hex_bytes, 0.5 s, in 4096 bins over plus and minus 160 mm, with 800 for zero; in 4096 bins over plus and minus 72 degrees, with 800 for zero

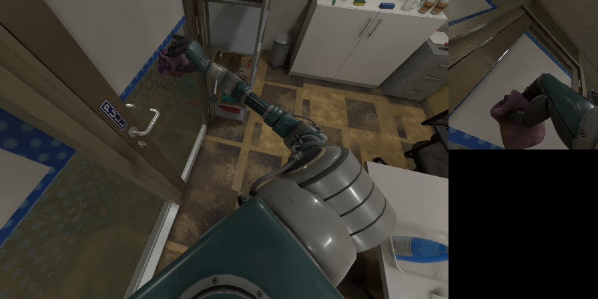R -182 320 525, -95 13 28, -12 -99 4, 16, tips 27 15 124, 21 48 125, 3 45 125, -13 47 121, -28 87 110. Base. Head -37 62. Camera 853, 0 88 47, 100 0 0

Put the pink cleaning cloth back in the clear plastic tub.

7FB7FD804800800800FC3800800800800800800800800800800800800800800800A2875274E800800
